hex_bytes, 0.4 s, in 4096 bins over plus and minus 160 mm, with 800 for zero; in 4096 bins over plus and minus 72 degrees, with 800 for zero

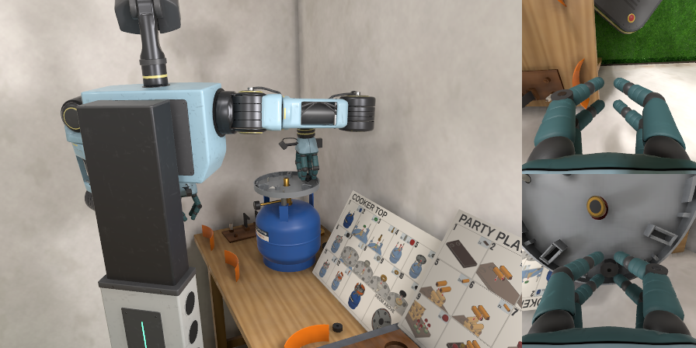R 130 470 1409, 0 100 0, -19 0 98, 13, tips 19 -14 131, 19 15 131, -19 15 131, -19 -15 131. L -298 618 1468, 0 100 0, -94 0 -34, 12, tips 18 14 131, 19 -14 131, -19 -14 131, -19 14 131. Base. Camera 1466, -2 31 95, 100 5 0

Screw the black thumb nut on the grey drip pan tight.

7EE80A808800800800F7C80883F7FD8007BF8018007C57FE800843805800800800800800800E56800800800800800800800800800800800800800800800
